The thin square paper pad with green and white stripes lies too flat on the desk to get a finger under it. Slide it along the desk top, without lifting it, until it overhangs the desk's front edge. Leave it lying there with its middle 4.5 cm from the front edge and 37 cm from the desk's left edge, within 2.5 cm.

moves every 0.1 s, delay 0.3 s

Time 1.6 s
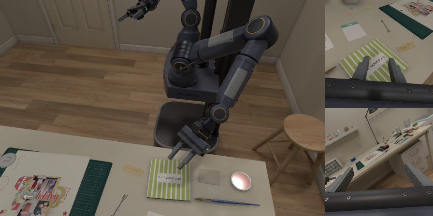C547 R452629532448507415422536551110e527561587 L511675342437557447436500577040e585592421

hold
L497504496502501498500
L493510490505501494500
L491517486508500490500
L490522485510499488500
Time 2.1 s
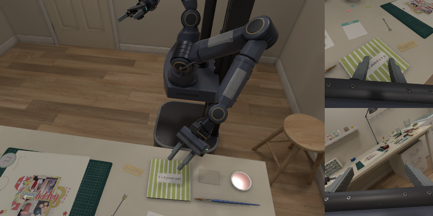C547 R452629532448507415422536551110e527561587 L511675342438558447435500576040e585591420

L492521487508500490500
L496518492504500495500
L500515497
L500512499
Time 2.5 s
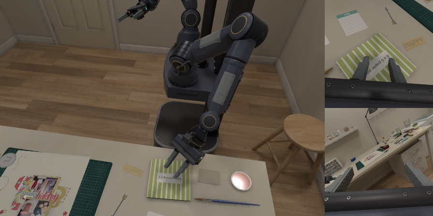C547 R452629532448507415422536551110e527561587 L507684336447572456436500577040e561582406

L500507501500500499500
L501503501
hold
hold
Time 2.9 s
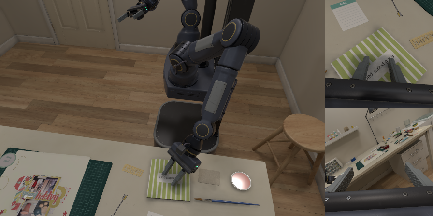C547 R452629532448507415422536551110e527561587 L506690334449574457436500577040e561586403

L501503507
L502503514
L503503523
L503503528
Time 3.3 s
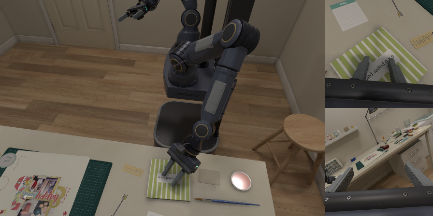C547 R452629532448507415422536551110e527561587 L506690334449575457436500577040e562586403

L503503532
L503503532
L503503529
L502503524
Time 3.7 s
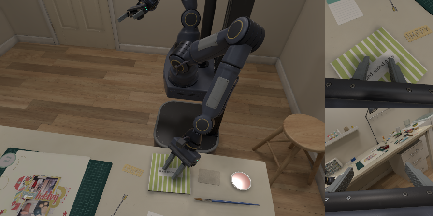C547 R452629532448507415422536551110e527561587 L507690342449574457435500576040e567586407

L502503519
L501503513
L500503508
hold
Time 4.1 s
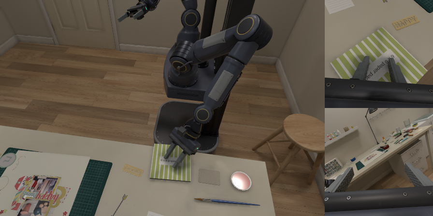C547 R452629532448507415422536551110e527561587 L508690353449574457435500576040e576587414

hold
L500494503
L500484503501500500539
L501471503498500502500
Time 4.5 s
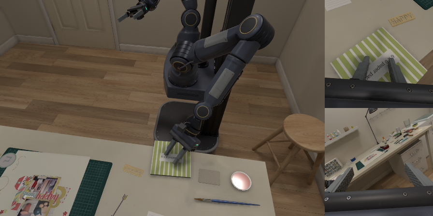C547 R452629532448507415422536551110e527561587 L509690356449574457435500576040e578588415

L504462504495500505540
L509456508494500507540
L514457512494501508540
R500500501 L517460514493501508540
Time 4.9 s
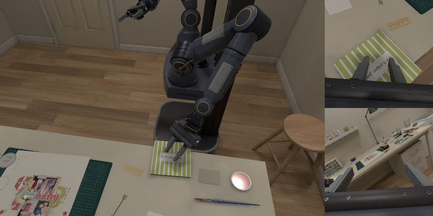C547 R452629532448507415422536551110e527561587 L509683357448574456435500576040e574581420

L518467515494500507537
L516475513495500506500
L512483510496500504500
L506491506
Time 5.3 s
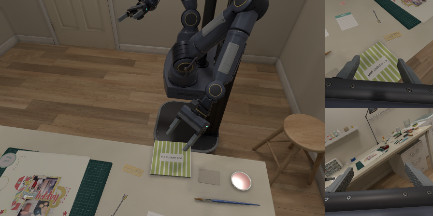C547 R452629532448507415422536551110e527561587 L515664362440563450436500576095e576573444

hold
hold
hold
hold
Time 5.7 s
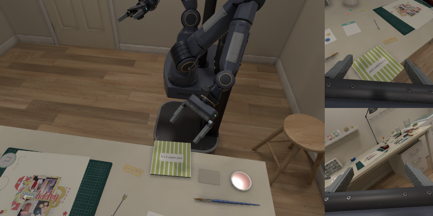C547 R452629532448507415422536551110e527561587 L519658365438558447435500576110e577572451

hold
hold
hold
hold
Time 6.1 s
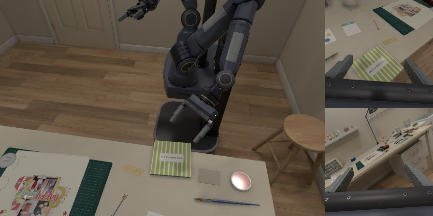C547 R452629532448507415422536551110e527561587 L519658365438558447435500576110e577572451

hold
hold
hold
hold
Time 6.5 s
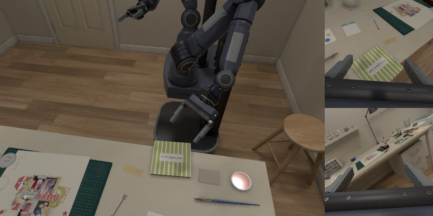C547 R452629532448507415422536551110e527561587 L519658365438558447435500576110e577572451

done
